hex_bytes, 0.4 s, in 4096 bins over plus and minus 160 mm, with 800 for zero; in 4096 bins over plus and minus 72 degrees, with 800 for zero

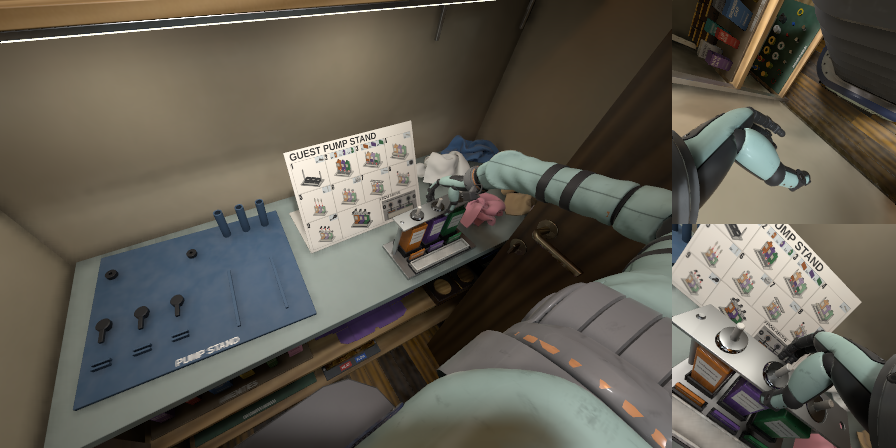R 287 502 531, -10 99 -5, -45 -1 89, 47, tips 13 8 104, 20 68 105, 5 68 105. L -289 871 -236, 5 85 -53, 41 -50 -76, 39, tips 13 -4 104, 12 -75 105, 6 -36 62. Base. Head -31 46. Camera 1483, 1 74 67, 100 -1 0

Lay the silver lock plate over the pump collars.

7F380683F7FD816800999800800800800800800800800800800800800800800800835800800800800800800800800800800800800800800
